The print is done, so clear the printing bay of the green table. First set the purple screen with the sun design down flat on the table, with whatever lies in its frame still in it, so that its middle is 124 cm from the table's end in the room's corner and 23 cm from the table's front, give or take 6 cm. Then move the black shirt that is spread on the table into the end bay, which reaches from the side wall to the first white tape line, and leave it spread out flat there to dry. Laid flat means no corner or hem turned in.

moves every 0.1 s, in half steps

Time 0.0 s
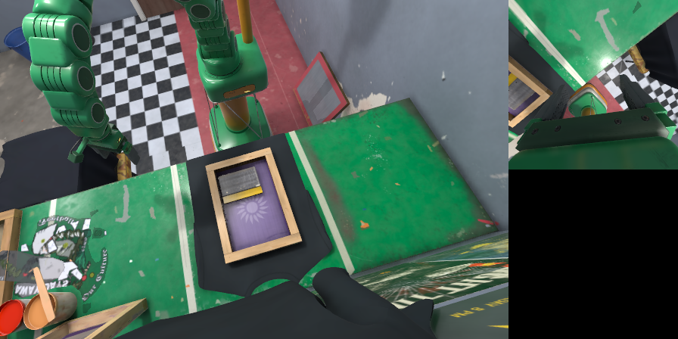C567 R379667333487599491403490521094e394573401

R500500500500500500470
R514504498498498500500
R539508497494496499500
R565512497492492499500
R585518495490490497500
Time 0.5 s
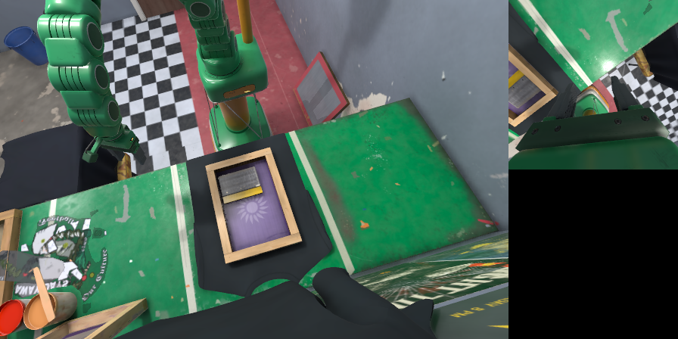C567 R389670332488598487402490517064e397573402

R596520495488488496500e535494509
R602520494486488496500e542492506
R603522496487488494500e542496504
R603522496487488494500e544498502
R602522496487488494500e549498499
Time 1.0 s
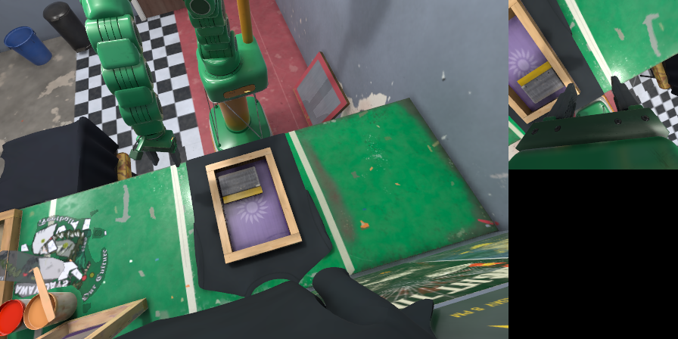C567 R417676330492596473400494507064e410571402

R602522496487488494500e553498495
R603524496489488494500e560500492
R604522494489488494500e564502491
R603522496487488494500e570502491
R602522496487488494500e576504492
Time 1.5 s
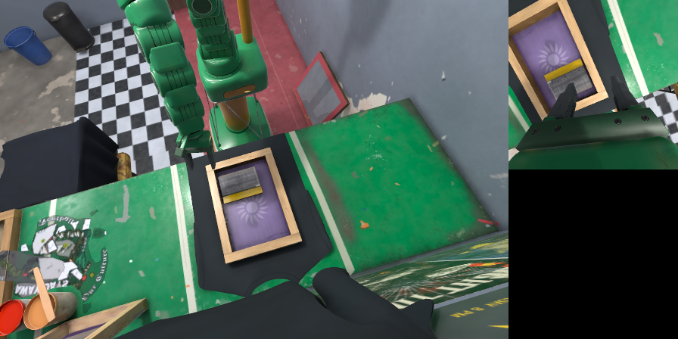C567 R445682328499592462400497497064e429571399

R602522496487486494500
R603522496487486494500
R603522496486488496500
R604522494486488496500
R602522494487488494500
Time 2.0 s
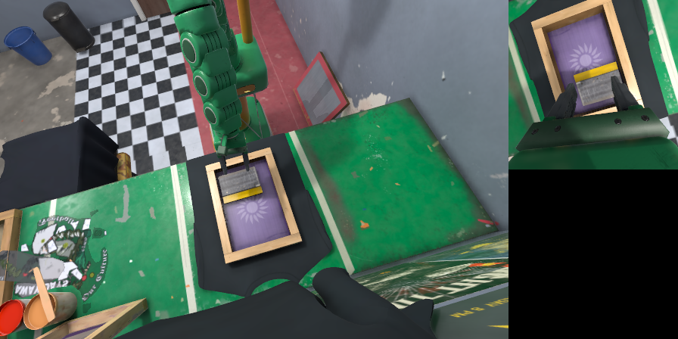C567 R474688326506587451401499485064e456574397

R604520494487486494500
R602520496486486496500
R600520495488488496500
R587518496488490496500
R571516498490492497500e584530520
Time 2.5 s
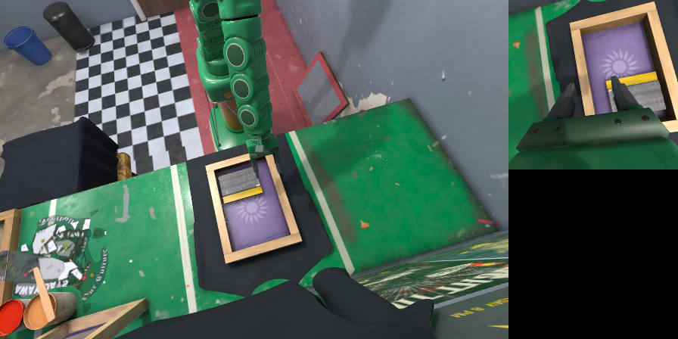C567 R498693325513582444403499476064e484581399

R546510500494494497500e553522513
R518504500e521510507
R504500501e504502503
hold
hold
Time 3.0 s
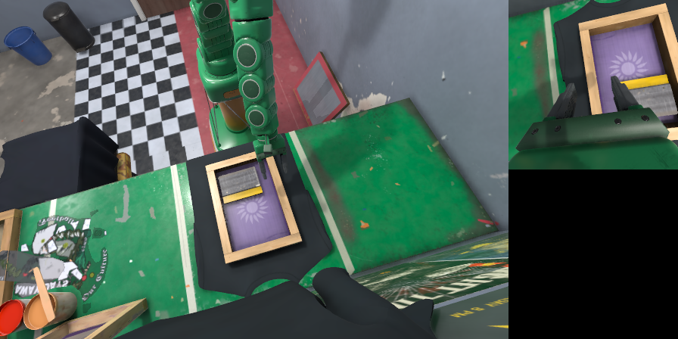C567 R504694325516580442404500473064e491584401

R500502498
R505518491504498501500
R513538482506498501500
R518558474510500501500
R520570468512500504500
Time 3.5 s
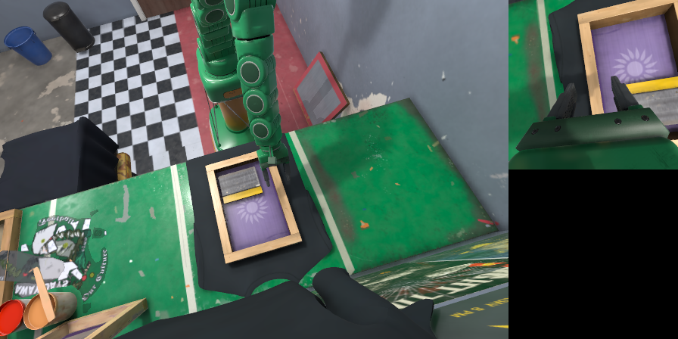C567 R507704320515584447404500473064e491589392

R518576470510498503500
R515574478508498501500
R510566485504500501500
R505556491
R503544496
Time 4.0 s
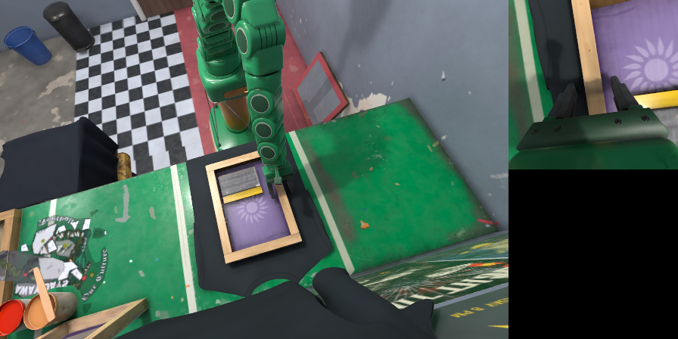C567 R509723316514587452404500472064e496603379

R500530500
R500514500
hold
hold
hold
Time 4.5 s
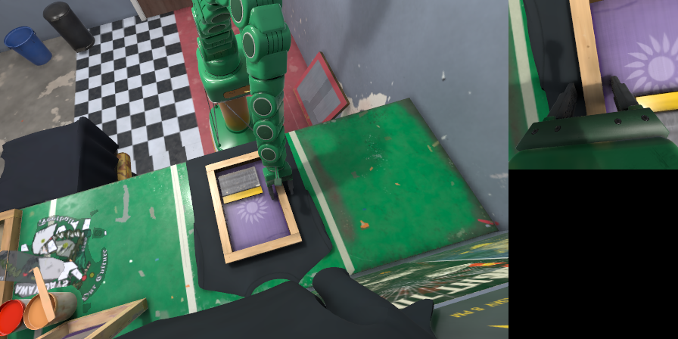C567 R509725316514586452404500472064e500607379

R500502500500500498460
R500502500500500498460
R504502501500500500460
R504502499500500498460
R502502498500500498490
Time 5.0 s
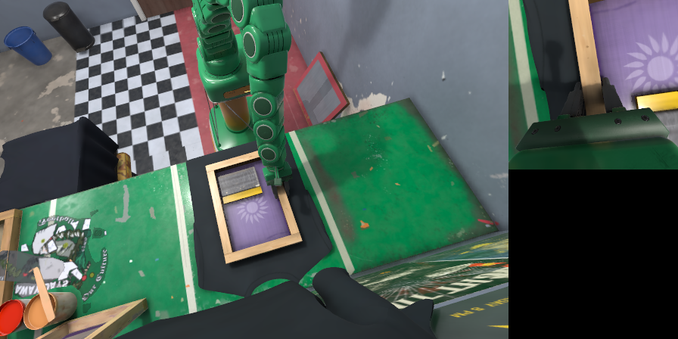C567 R509725316514586451404500472034e500607379

R502502500500500498490
R502502500500498498490
R502502498
hold
hold
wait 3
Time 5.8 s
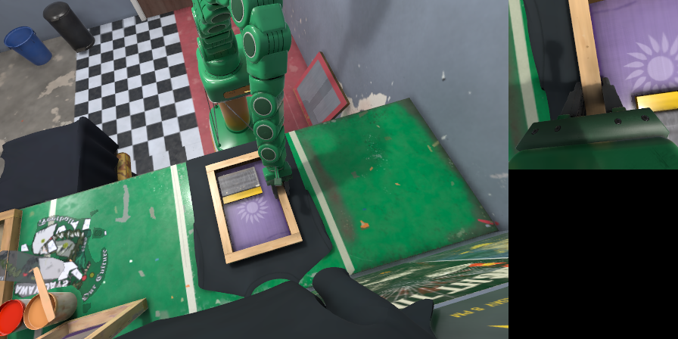C567 R509725316514586451404500472034e500607379

R500486498503500492500
R498468498506500485500
R496458497507500481500
R496456499507498481500
R496456497507498481500
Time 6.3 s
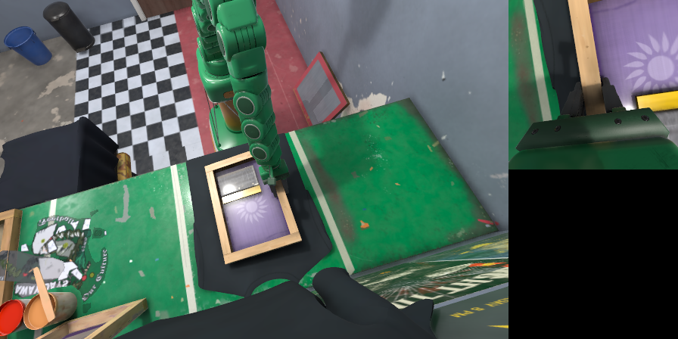C567 R508718316524586455405512472034e483599375

R494458497505500480500
R494458497505498480500
R495460495504498482500
R491460495504498482500
R491458495504498482500e384520504
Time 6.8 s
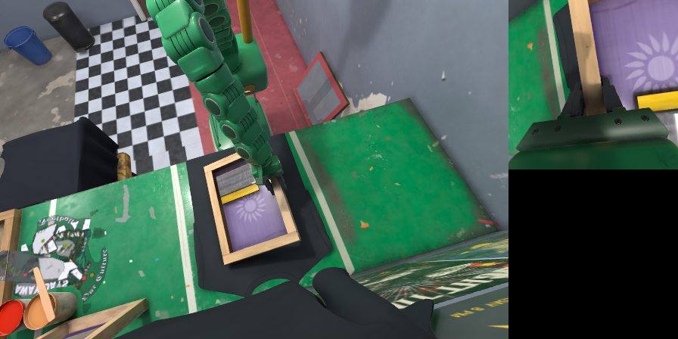C567 R506707315538583458408529473034e452597372

R490458497504498482500
R490456497504498482500
R486456496504500482500e414530521
R481444493505500480500e420526527
R475428493507500477500e421524532
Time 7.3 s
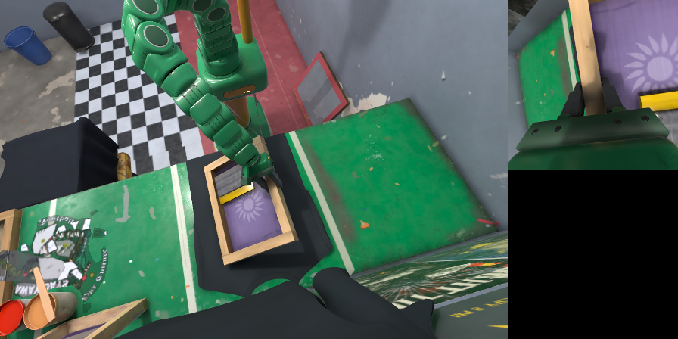C567 R501695313552577462415546475034e426605378

R475424495507498479500e435512530
R477422493504498482500e459486523
R485424494502496488500e480464515
R492428497497494495500e499446510
R496432497494494499500e505444509
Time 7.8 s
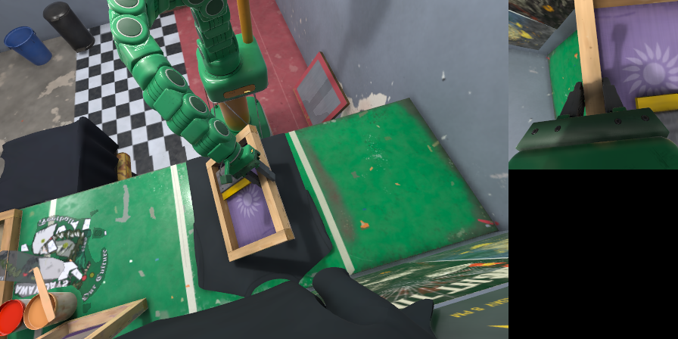C567 R497675312566568467425560474035e415603384

R498442500496496501500e509448507
R498462500497498504500e509462505
R498482500497498504500e508480501
Re506490499
R500498502
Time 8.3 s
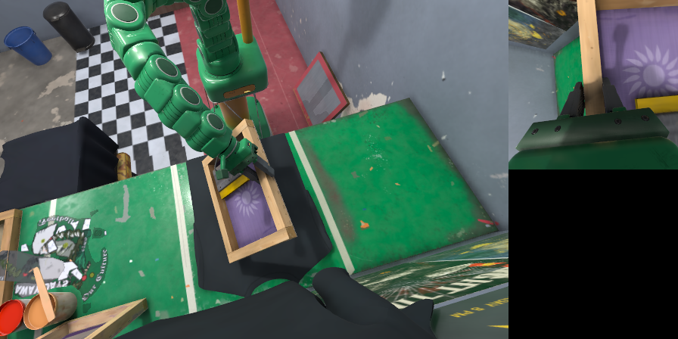C567 R497667312567567467426560470035e415597385

hold
R488500498499500508500
R475502495499500510500
R457506492498502512500
R441510490496502514500
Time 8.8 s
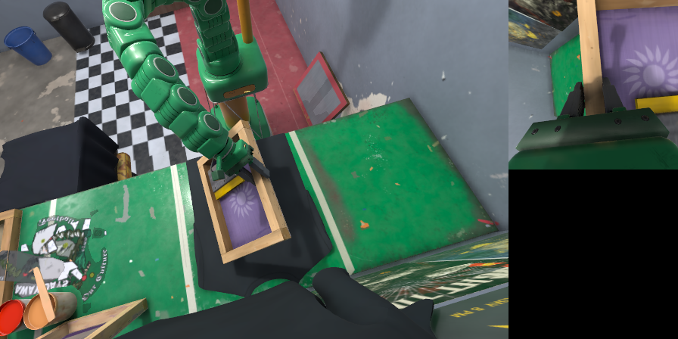C567 R492668311564569466423557471035e413596386

R423516486496500516500e473496506
R410522482496502518500e469498504
R404532479493502519500e469500502
R404542481495502520500e472506498
R408550481497502520500e479502491
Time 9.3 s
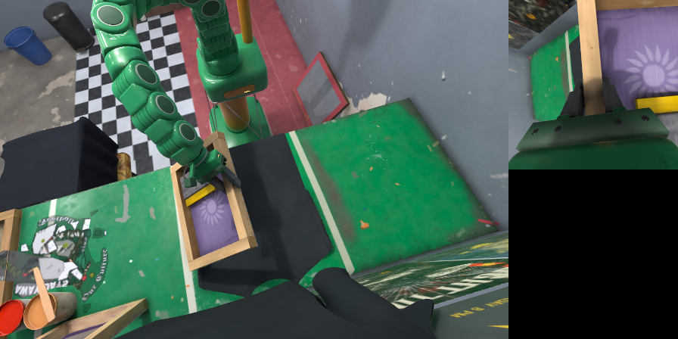C567 R468677307554575463416545469035e404599388

R412556482495502520500e484500486
R412562482495500522500e482508483
R412560482495502522500e482514483
R410556482495502522500e482516485
R408554481497502520500e482518483
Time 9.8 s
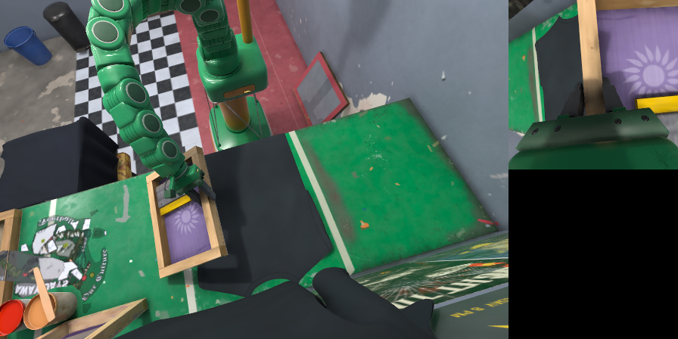C567 R444694302543580459411531467035e397606385

R406552479497502520500e485512478
R406548477495502522500e485508476
R406548481495500522500e485514480
R406548481495500522500e485520480
R410550480495502522500e488516472
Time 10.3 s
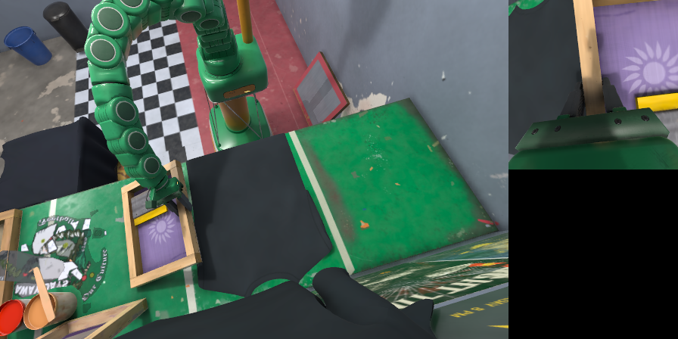C567 R421707297533584457408519466035e391613382

R418552483495502520500e488518472
R435554487496502518500e491528477
R457554490496502516500e495530479
R478548495498502512500e501524478
R488538498499502508500e500518484
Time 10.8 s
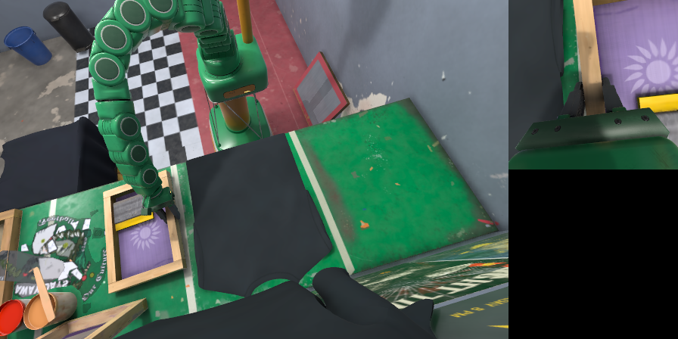C567 R404722293519586453406502466034e390620376

R495524503499500504500e497512490
R500510502e498506498
Re498504500
hold
R502502500500500500526
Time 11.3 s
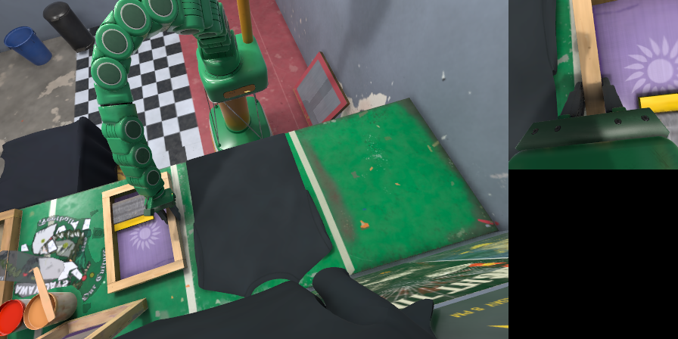C567 R403726293516587453406499467034e390621374

R502502500501500496500
R502502500
hold
hold
hold
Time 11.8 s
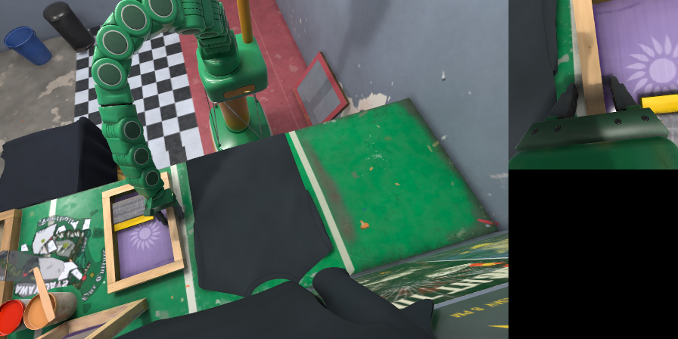C567 R403726293517586453406501467060e390622375

R498476502
R500450502
R511426506500498500500
R527418510500496500500
R561442510500490500500
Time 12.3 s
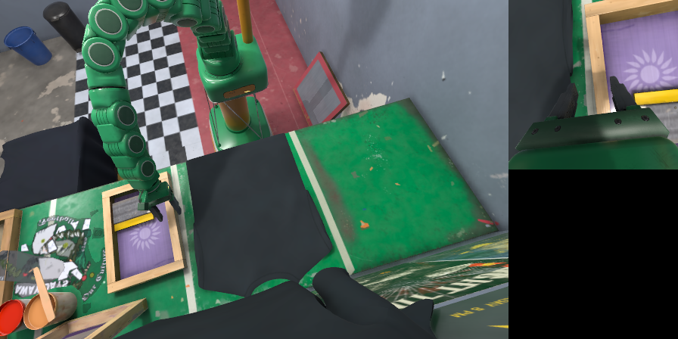C567 R406712295517586452406500466060e390611379

R595474511502484500500e536482503
R611494513502480498500
R613500511500480498500
R615502512500480500500
R615502514500480498500
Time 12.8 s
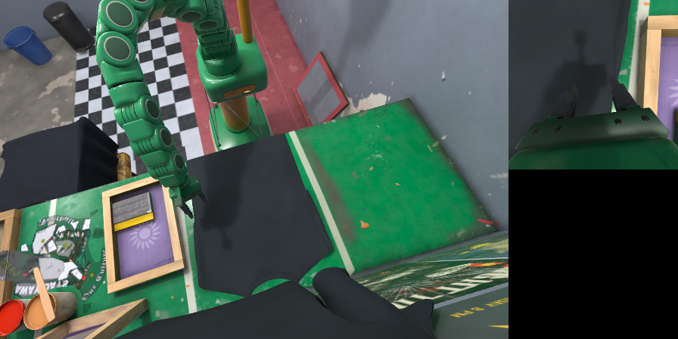C567 R438709298525587457414500449060e403607376

R613500513500480498500e557494482
R613500513500480498500e562492478
R613500511500480498500
R613500511500482498500
R615500514498482498500e560510488
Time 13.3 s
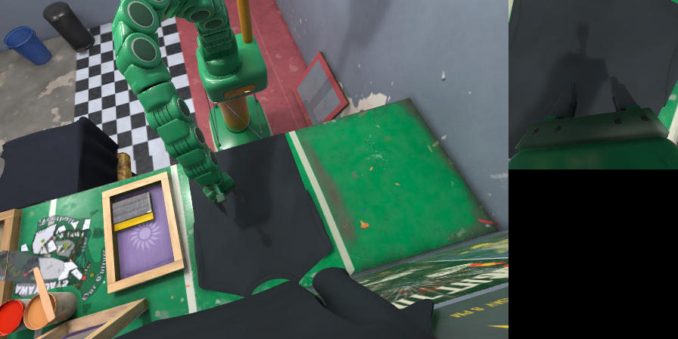C567 R469709301533587463424500435060e420605371

R615500514498480498500
R613500513500480500500
R611502513500482500500
R609502513500482498500
R607500513500482498500
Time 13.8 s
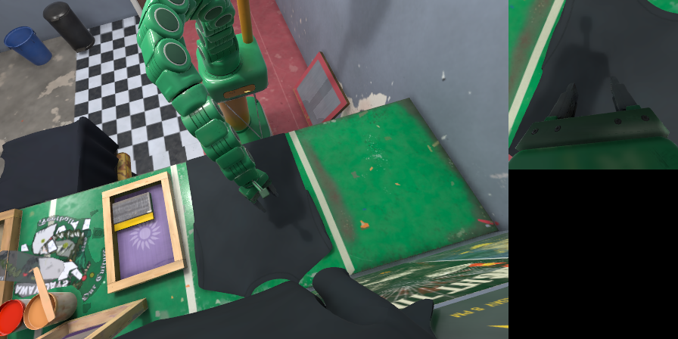C567 R497709304539587469436501423060e439608367

R591500510498484500500e566504491
R568500507498488500500e551500493
R536500505
hold
hold
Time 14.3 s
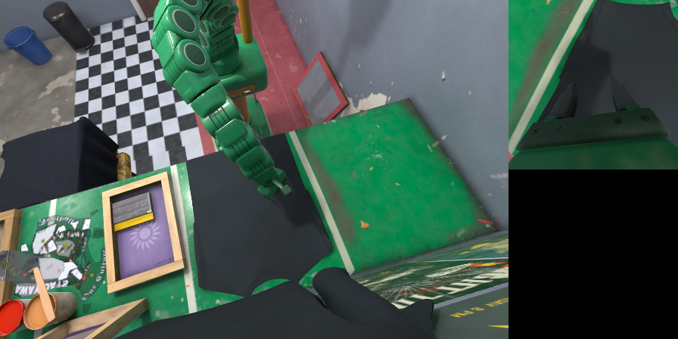C567 R512709306541587472443500418060e450609366

hold
R512516498500500500534
R525532497
R528544500
R530548500
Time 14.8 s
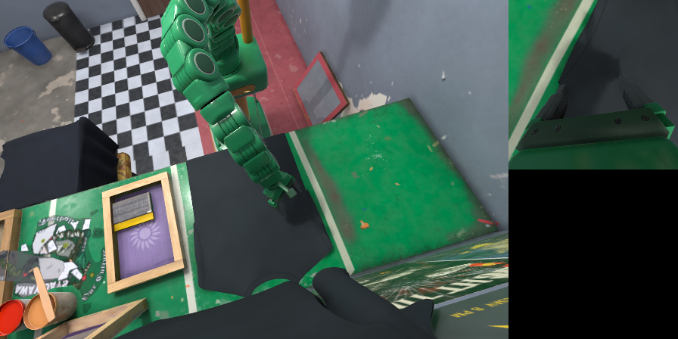C567 R517717305541587472443500418094e454614364

R524546499
R518540502
R510534503
R504528501
R500516500
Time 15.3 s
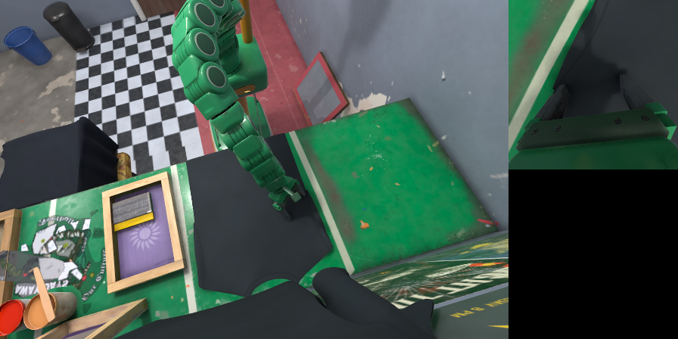C567 R520726305541587472443500418094e459622361

hold
hold
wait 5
R502506500
R512506504
R523506507498500500500
